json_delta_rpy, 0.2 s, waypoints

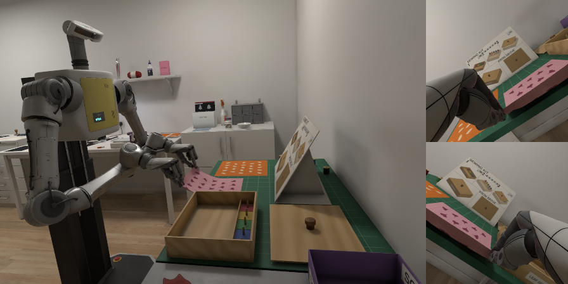R 475 -86 70, 48 0 -88, 88 0 48, 0, tips 17 44 135, 19 53 135, 7 48 70, -11 45 62. L 473 130 70, 48 0 -88, -88 0 -48, 0, tips 17 -43 134, 19 -53 135, 7 -48 69, -11 -46 61. Base. Camera 820 -1007 430, -21 96 -21, 98 20 -8

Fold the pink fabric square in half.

{"right": {"position": {"x": -28.9, "y": 0.1, "z": 1.4}, "rotation": {"roll": 0.1, "pitch": 2.5, "yaw": -0.1}, "thumb": {"thumb_x": 5.8, "thumb_y": 41.5, "thumb_z": -22.7}, "index": {"index_x": 7.7, "index_y": -38.6, "index_z": -24.6}, "middle": {"middle_x": 0.0, "middle_y": 0.5, "middle_z": -2.1}, "ring": {"ring_x": 0.0, "ring_y": 0.4, "ring_z": -1.0}}, "left": {"position": {"x": -30.4, "y": -0.1, "z": 1.2}, "rotation": {"roll": 0.0, "pitch": 2.6, "yaw": 0.0}, "thumb": {"thumb_x": 5.3, "thumb_y": -39.6, "thumb_z": -21.7}, "index": {"index_x": 8.3, "index_y": 37.7, "index_z": -24.5}, "middle": {"middle_x": 0.0, "middle_y": -0.4, "middle_z": -0.6}, "ring": {"ring_x": -1.0, "ring_y": -0.7, "ring_z": -0.7}}}
